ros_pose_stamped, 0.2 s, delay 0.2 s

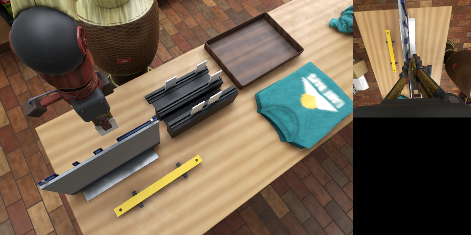R 606 -49 1115, 0 1 -100, -94 -35 0, 3. Camera 830 49 1627, -37 13 -92, 21 98 6
pose: {position: {x: 0.6061, y: -0.0488, z: 1.1146}, orientation: {x: -0.822, y: 0.569, z: 0.003, w: 0.003}}
gripper: {position: 0.0031}

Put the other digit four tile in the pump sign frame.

pose: {position: {x: 0.6587, y: -0.1383, z: 1.1212}, orientation: {x: -0.822, y: 0.570, z: -0.001, w: 0.001}}
gripper: {position: 0.0000}
